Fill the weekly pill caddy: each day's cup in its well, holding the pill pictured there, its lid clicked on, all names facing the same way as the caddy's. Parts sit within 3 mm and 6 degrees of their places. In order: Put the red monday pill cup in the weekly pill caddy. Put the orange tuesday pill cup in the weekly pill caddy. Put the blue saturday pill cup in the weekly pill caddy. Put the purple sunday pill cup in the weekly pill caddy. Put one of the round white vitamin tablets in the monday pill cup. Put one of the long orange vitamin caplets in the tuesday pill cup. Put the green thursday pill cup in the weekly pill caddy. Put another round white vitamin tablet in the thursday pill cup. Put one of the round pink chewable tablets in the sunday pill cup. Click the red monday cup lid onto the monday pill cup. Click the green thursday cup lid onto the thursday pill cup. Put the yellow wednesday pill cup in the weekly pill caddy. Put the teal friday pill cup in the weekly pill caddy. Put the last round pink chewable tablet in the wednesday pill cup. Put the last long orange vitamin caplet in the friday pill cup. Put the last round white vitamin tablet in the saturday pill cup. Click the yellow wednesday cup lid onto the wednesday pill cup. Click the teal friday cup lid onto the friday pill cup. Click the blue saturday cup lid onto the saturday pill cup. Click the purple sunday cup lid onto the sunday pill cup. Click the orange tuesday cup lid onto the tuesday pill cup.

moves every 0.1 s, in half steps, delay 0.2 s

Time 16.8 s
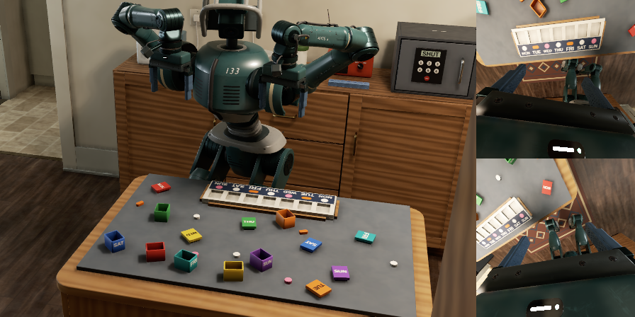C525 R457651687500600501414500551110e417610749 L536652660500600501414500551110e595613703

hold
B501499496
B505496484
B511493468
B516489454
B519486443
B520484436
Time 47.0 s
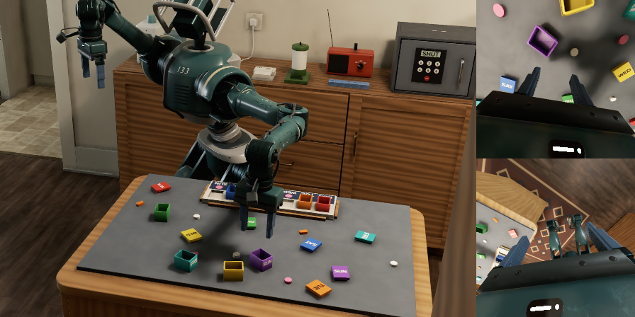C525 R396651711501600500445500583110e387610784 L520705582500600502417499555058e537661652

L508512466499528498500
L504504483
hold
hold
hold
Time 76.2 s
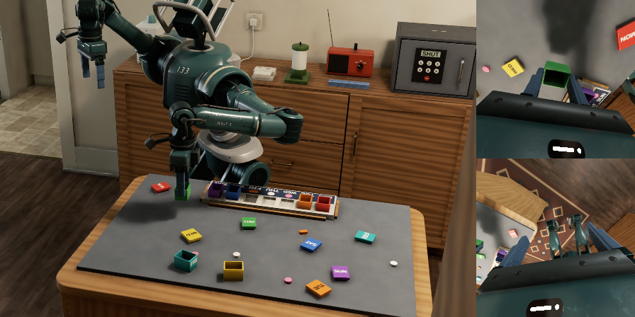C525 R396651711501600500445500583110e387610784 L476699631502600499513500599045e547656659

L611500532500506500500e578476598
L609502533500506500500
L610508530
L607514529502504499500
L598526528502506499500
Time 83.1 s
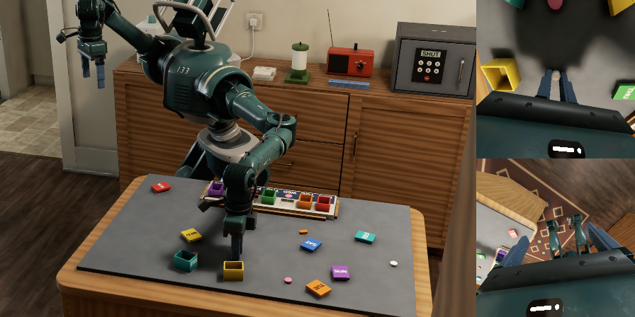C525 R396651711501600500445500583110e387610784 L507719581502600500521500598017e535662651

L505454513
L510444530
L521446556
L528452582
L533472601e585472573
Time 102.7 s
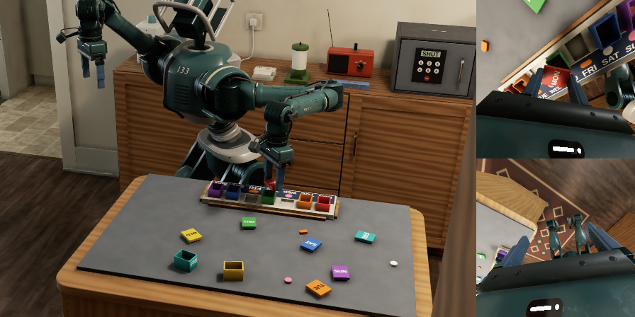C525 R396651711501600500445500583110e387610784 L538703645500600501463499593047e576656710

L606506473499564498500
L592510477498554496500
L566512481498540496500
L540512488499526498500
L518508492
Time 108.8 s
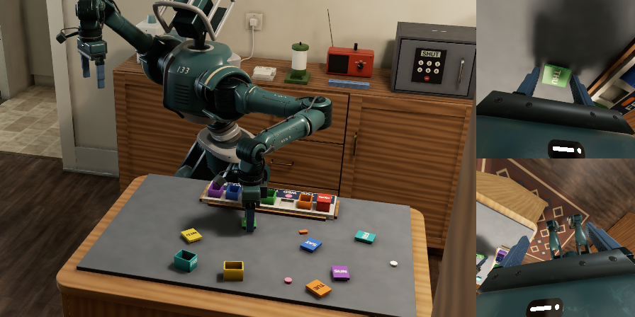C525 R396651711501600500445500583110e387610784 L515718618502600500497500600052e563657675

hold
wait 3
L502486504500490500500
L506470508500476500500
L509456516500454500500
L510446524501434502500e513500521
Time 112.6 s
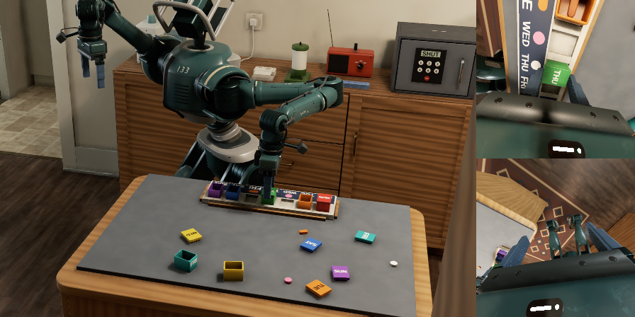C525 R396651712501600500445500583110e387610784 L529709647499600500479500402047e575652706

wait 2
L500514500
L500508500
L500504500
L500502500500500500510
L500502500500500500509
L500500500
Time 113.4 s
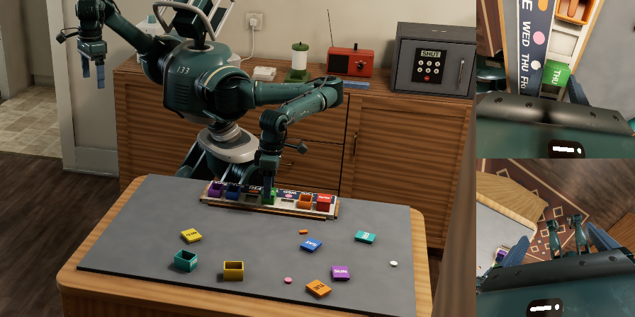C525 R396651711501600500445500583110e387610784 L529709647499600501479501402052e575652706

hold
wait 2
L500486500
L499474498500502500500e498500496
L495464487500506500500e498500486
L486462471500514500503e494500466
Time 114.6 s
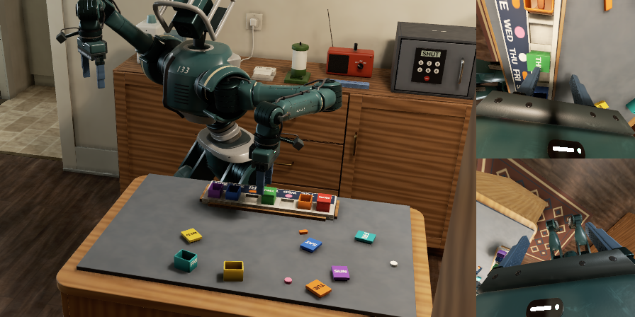C525 R396651711501600500445500583110e387610784 L523700632499600501459501409059e569651687

L448500385500552500500e432526398
L448500385498552501500
L447500383498550501500
L448500385497550499500
L450502386497550499500
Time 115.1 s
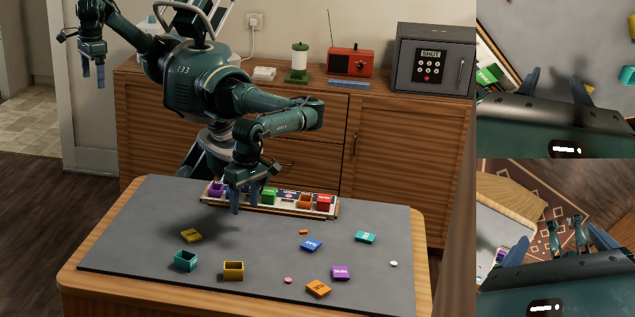C525 R396651711501600500445500583110e387609784 L508700602500600502421501438059e548657659

L456506399497544499500
L462512414497536499500
L471512436497528499500
L481512454497520499500
L494508474497510499500
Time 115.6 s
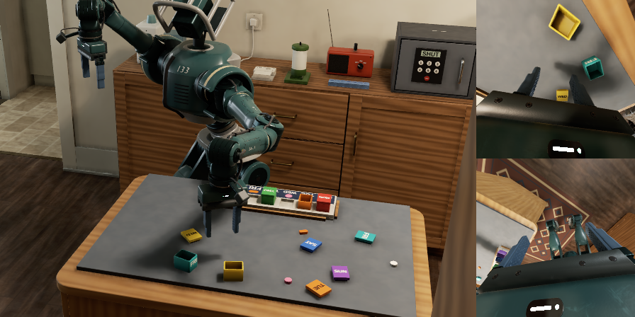C525 R396651711501600500445500583110e387609784 L496702575500600502404501474059e516662644

L500504489
L501500497
hold
hold
hold
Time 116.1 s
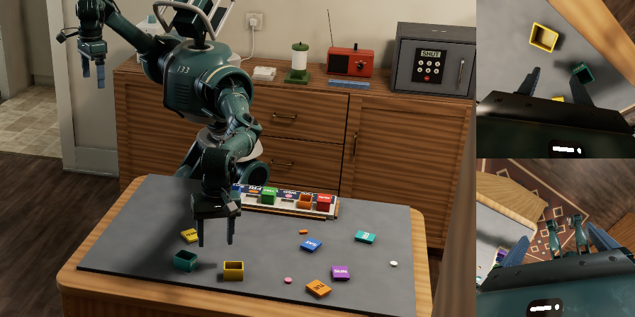C525 R396651711501600500445500583110e387609784 L494703571501600502402501480059e510661643

B497503498
B491508494
B482515488
B475522482
L502500499 B469528478
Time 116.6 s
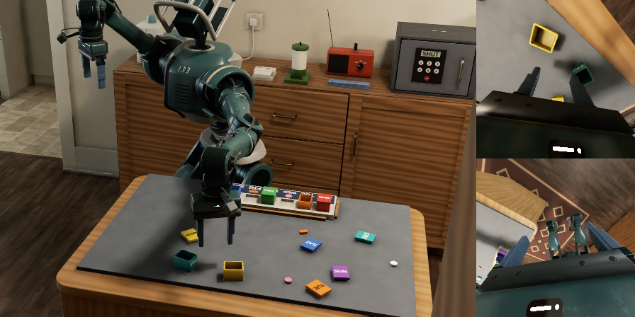C525 R398651712501600500446500584110e392610785 L494703570501600501402501481059e513661641

B465531475
B463533474
B462534473
B464533474
B467530476
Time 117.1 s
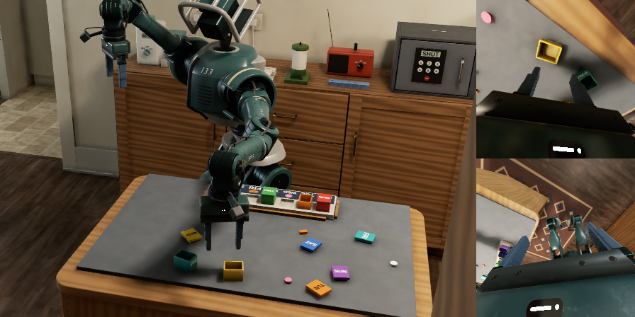C525 R417651715501600500454500589110e419609789 L500703565501600501400501490059e525661634

B472525480
B478519485
B486512490
B494505495
hold
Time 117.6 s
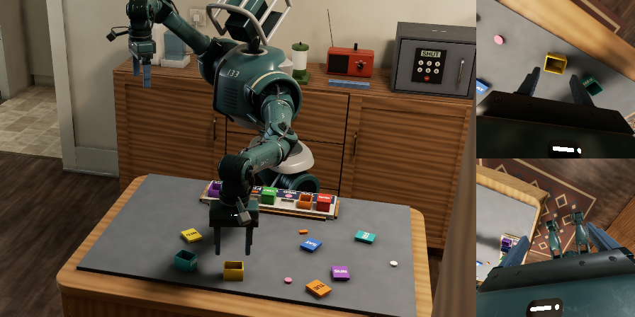C525 R434651716501600500461500592110e438609790 L505703561501600501400501498059e533661628

hold
hold
hold
hold
hold
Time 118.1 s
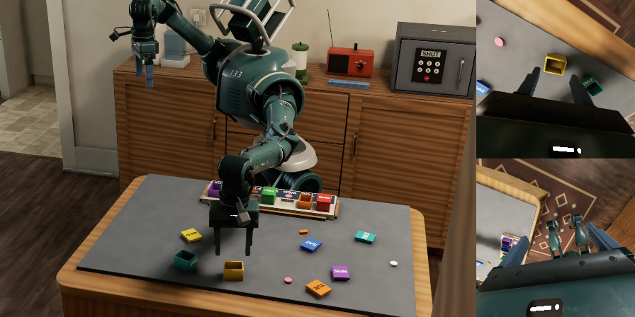C525 R434651716501600500461500592110e439609790 L505703561501600501400501498059e533661628

L503518497
L504534494
L502542495
L501542497
L501534497500498500500
L500524500
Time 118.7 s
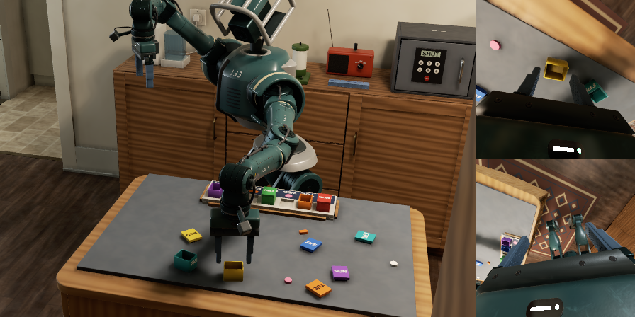C525 R434651716501600500461500592110e439609790 L505711560501600501400501499059e533664628

L500512500
hold
hold
L498500501500500500483
hold
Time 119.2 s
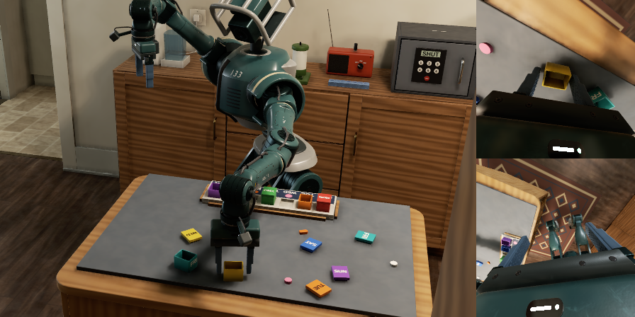C525 R434651716501600500461500592110e439609790 L505715560501600501400501498059e533665628

hold
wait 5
L498500501
hold
hold
hold
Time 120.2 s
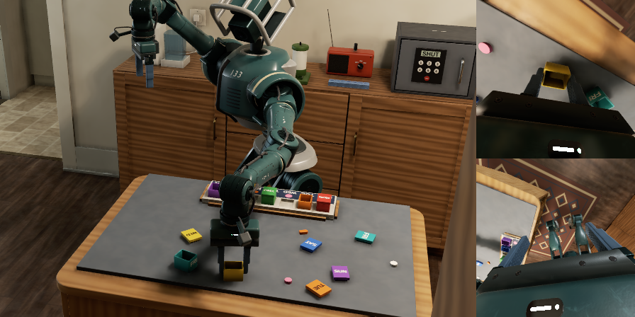C525 R434651716501600500461500592110e439609790 L505715560501600501400501498045e533665628

L500486500
L501472502
L505460511500494500500
L513458525500488500500
L521468545500480500500
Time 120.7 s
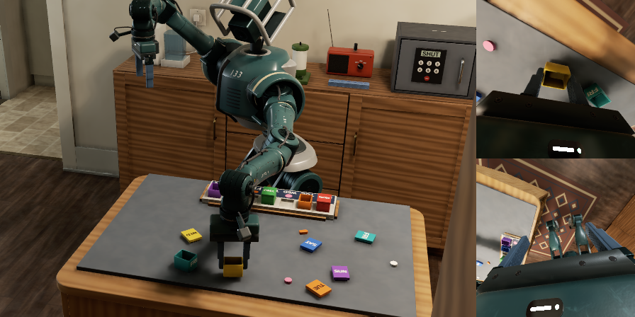C525 R434651716501600500461500592110e439609790 L505710561501600501400501496045e535664628

L529484564500472500500
L535492579500464500500
L539496594503458501500
L544500605503452501500
L546502611503450501500e602456553
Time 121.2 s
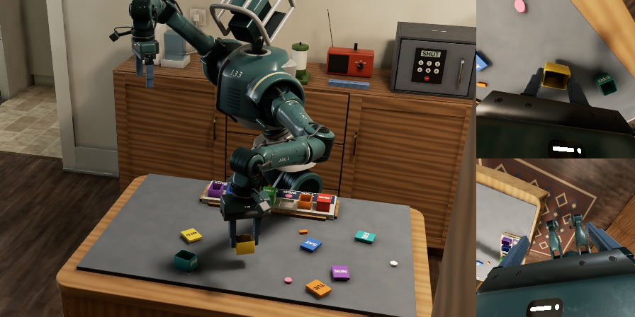C525 R434651716501600500461500592110e439610790 L513705579501600500405501468045e564659633

L546502611503450501500
L548502610503450501500
L548502610503450501500
L547500608503450501500
L548500610503448501500
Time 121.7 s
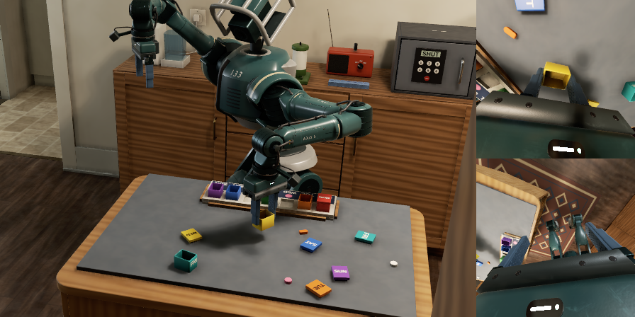C525 R434651716501600500461500592110e439610790 L527705608501600501429501429045e589648650

L545502609501450502500
L543504603500452500500e551484585
L541510593502456499500
L533514573503466501500
L521514550501476502500
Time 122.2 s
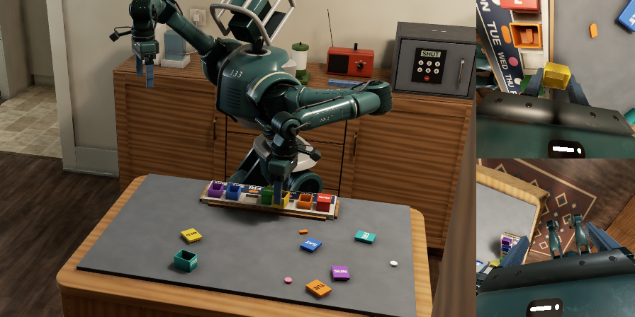C525 R434651717501600500461500592110e439609790 L539706637500600500468501405045e604642673

L511510526500486500500
L504506509
L501502502
hold
hold
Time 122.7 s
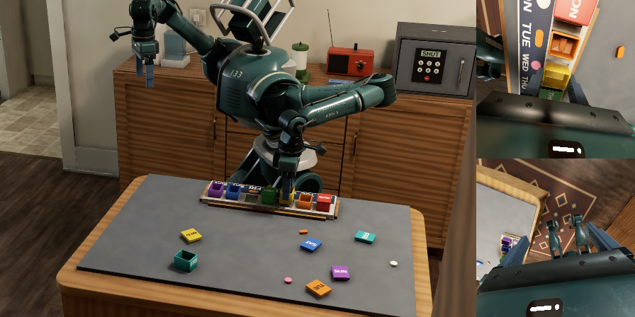C525 R434651716501600500461500592110e439609790 L542708644500600501479501402045e607640680

L499502498
L499504498
L499508498
L500510500
L500510500
L500510500
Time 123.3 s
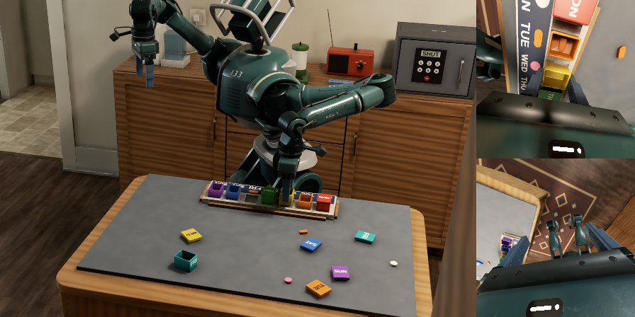C525 R434651716501600500461500592110e439609790 L542710644500600501479501402045e607641679

L500510500
L500510500
L500508500
hold
hold
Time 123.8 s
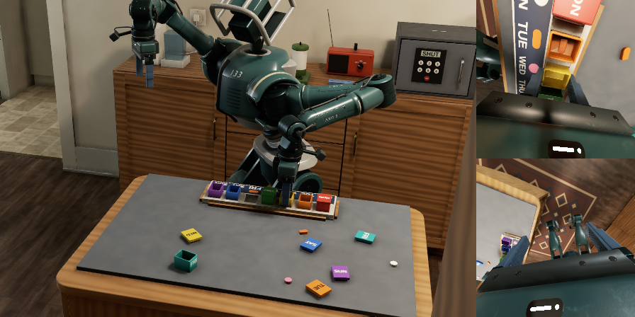C525 R434651716501600500461500592110e439609790 L542713644500600501479501402045e607641679

hold
L500500500500500500510
L500500500500500500509
hold
hold
hold
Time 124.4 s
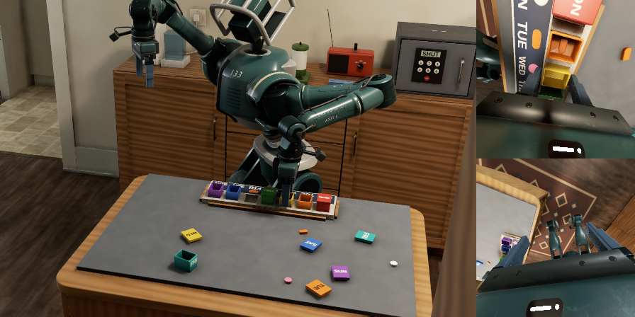C525 R434651716501600500461500592110e439609790 L542713644500600501479501402054e607641679

hold
L500488500
L500474500e506502508
L503462501e505504511
L499460498500502500500
L491472489500508500500
L478486474500518500504
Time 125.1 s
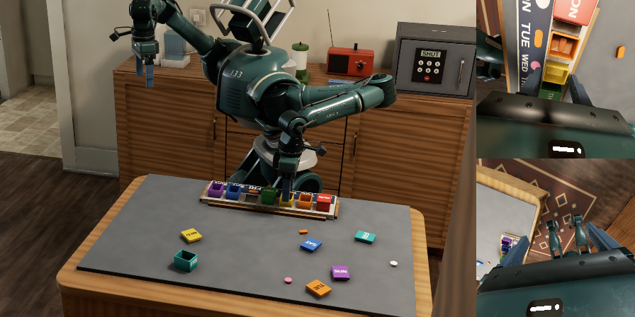C525 R434651716501600500461500592110e439610790 L542706644500600501478501402054e607641680

L458496452501534502500
L441500431501548502500
L427500418500558500500e439526391
L418500408500566500500e429534391
L417500405498568501500e420536401
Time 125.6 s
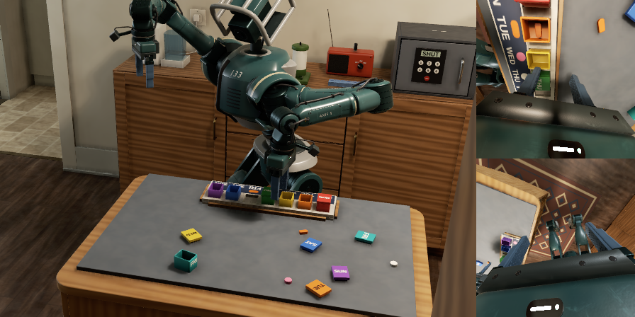C525 R434651716501600500461500592110e439609790 L532703631499600501450501413058e597644661

L416500403498570501500e413540411
L416498403498570501500e406544420
L417500405498568501500e400550431
L416500403498570501500
L417500400498570501500
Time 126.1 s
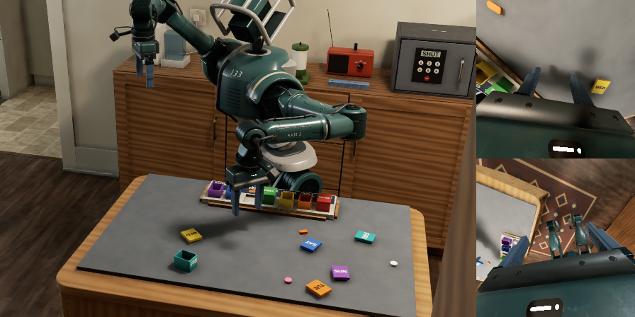C525 R434651716501600500461500592110e439609790 L508703606500600502408501461058e572655637

L421498403498566501500
L425500408496562502500
L432506420496556502500
L444512432497548499500
L455514443497540499500
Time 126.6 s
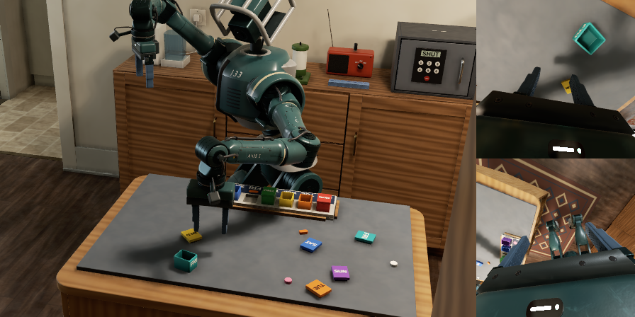C525 R434651716501600500461500592110e439609790 L486704581500600503403499522058e537666628

L466516456496528500500
L478516468496520500500
L490508482
hold
hold
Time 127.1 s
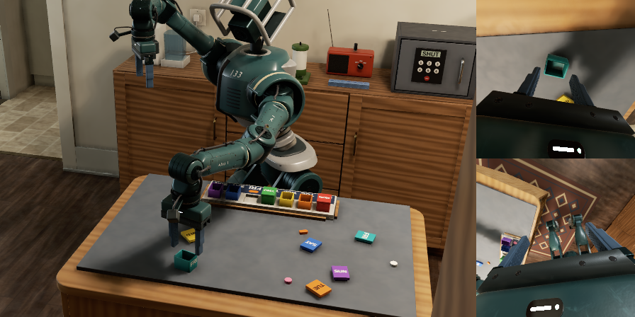C525 R434651716501600500461500592110e439609790 L476708569501600503413500550058e515662631

hold
hold
L502510499
L503520501
L502526499
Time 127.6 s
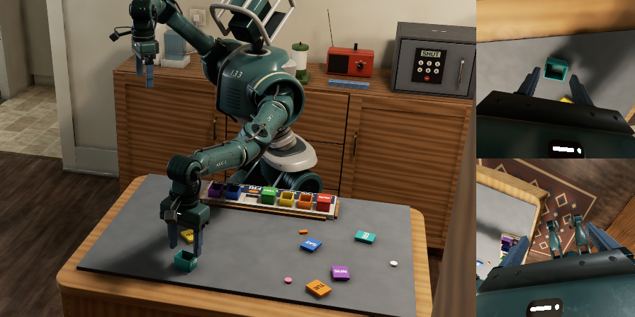C525 R434651716501600500461500592110e439610790 L476708569501600502413500550058e515663631

L502526499
L500522500
L500514500
L500506500
L500502500
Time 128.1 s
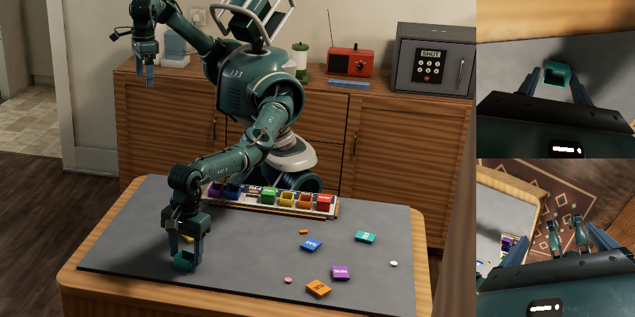C525 R434651716501600500461500592110e439610790 L477714569502600502413501550058e517666631

L500500500500500500484
hold
hold
hold
hold
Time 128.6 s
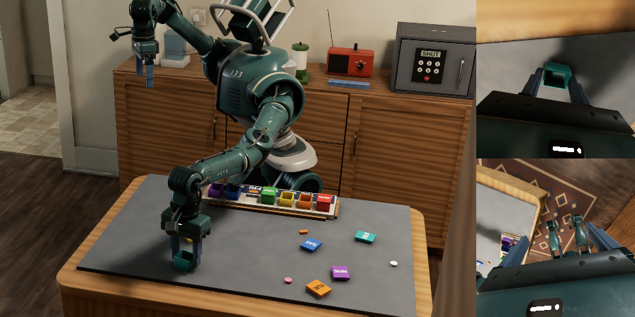C525 R434651716501600500461500592110e439610790 L477715569502600502413500550046e517666631

L500500500500500500496
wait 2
L500486500
L501472502
L505454513500492500500
L513444525500482500500e551492487
L522448543500470500500e577498487
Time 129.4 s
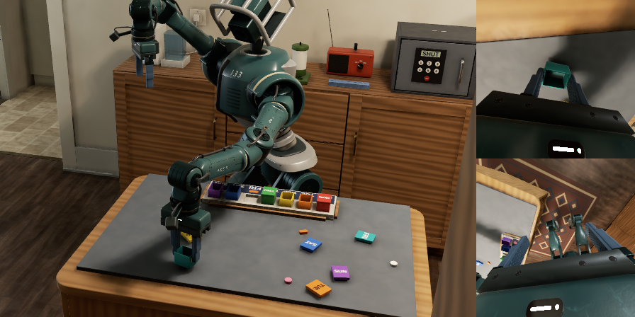C525 R434651716501600500461500592110e439610790 L477709570501600502412501547045e519665630

L531456559500460500500
L538470575500450500500
L544486590503442501500
L551494600503434501500
L552498604503430501500
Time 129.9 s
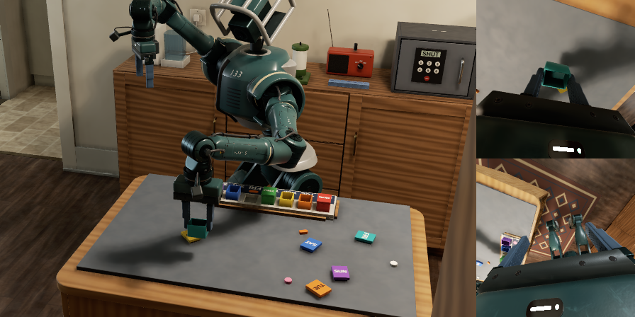C525 R434651716501600500461500592110e439609790 L486699587501600500400501509045e544665629

L550500605503430501500
L550502605503430501500
L551502607503430501500
L551502607503430501500e576468542
L549500603502430499500e565476542
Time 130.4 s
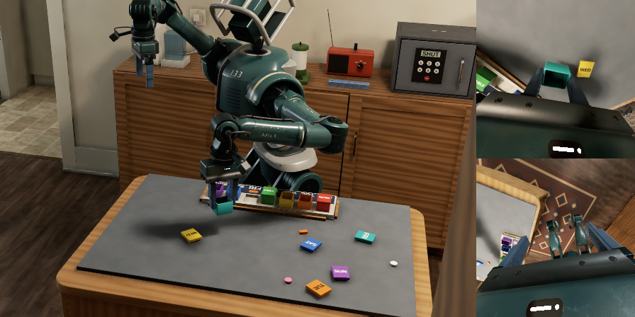C525 R434651717501600500461500592110e439609790 L502699618500600500419500441045e572655637

L550500605502428499500e563472547
L548504599503432501500
L544512590503438501500
L534522570503452501500
L522532547502468499500
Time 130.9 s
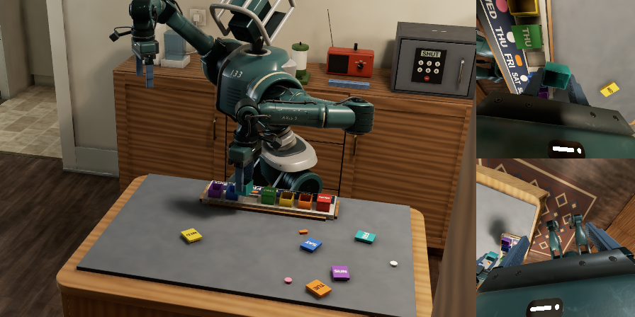C525 R434651717501600500461500592110e439609790 L514700642500600500463500407045e589647650

L511534526502482499500
L504530509
L500520500
hold
L500502500
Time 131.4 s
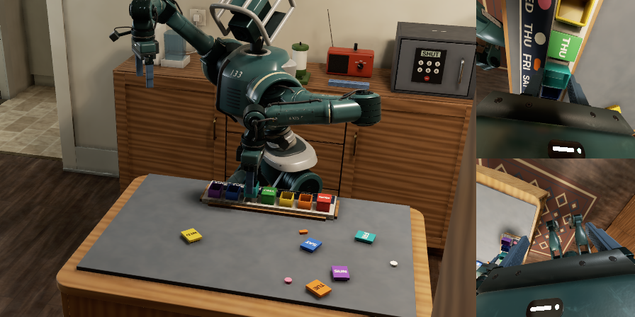C525 R434651716501600500461500592110e439609790 L517708649500600501479501402045e592645653

hold
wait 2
L497504499498500501500
L497508499
L497510499
L499510498
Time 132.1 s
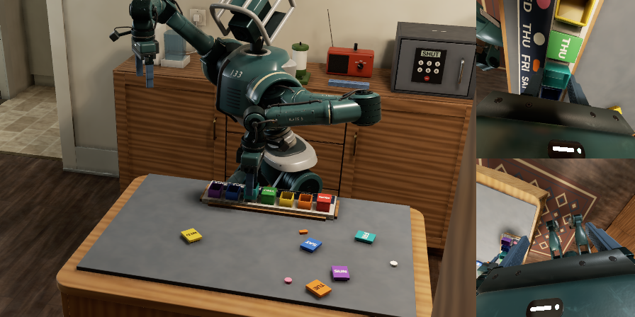C525 R434651716501600500461500592110e439609790 L517709649499600500478500402045e592645653

L500510500
L500510500
L500512500
L500510500
hold
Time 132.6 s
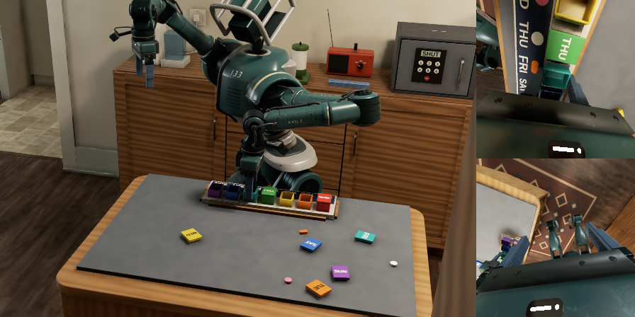C525 R434651717501600500461500592110e439609790 L516712649499600500478500402045e591644653

hold
hold
L500500500498500501510
L500500500498498501509
hold
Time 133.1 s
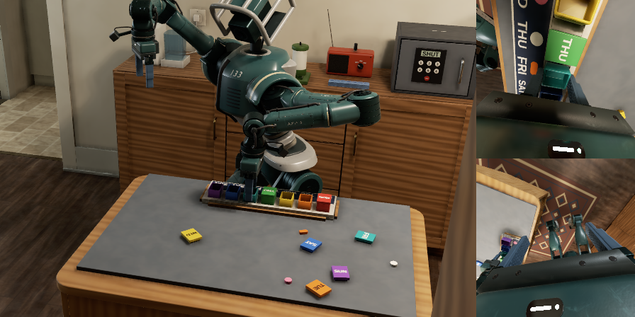C525 R434651716501600500461500592110e439609790 L516713649499600500478500402050e591644653

hold
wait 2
L500486500
L500472500e503506503
L500462500e503508503
L501460497e503506503
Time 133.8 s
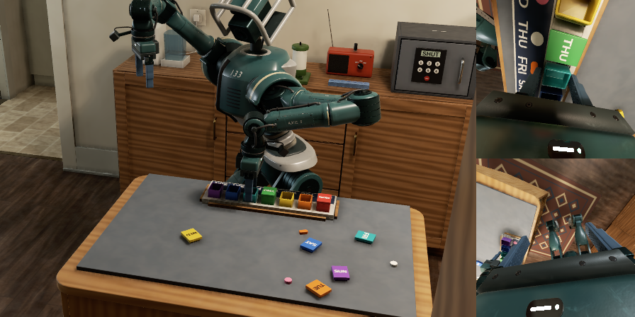C525 R434651716501600500461500592110e439609790 L516711649499600499479499402054e592645653

L503472486
L507488469502500499476
L515496442
L520498418
L523500399e498504496
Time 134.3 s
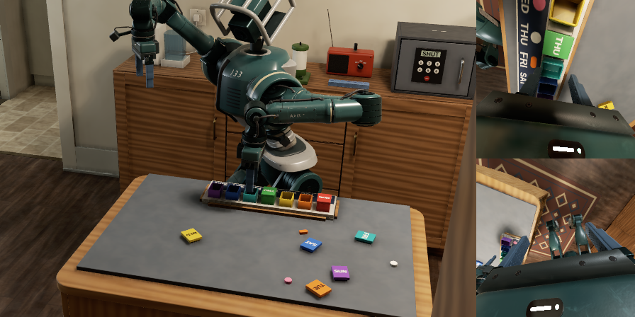C525 R434651717501600500461500592110e439609790 L517704644499600500479500402046e593645654

L526500385e490510487
L528500380
L529500382
L528500380
L527500378
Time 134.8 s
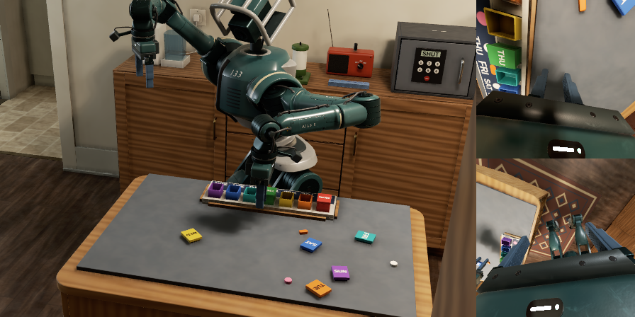C525 R434651716501600500461500592110e439609790 L524704615499600501479501402030e590646651

L527500378
L525502379500502500500
L525510383
L524520386497500499500
L522530398
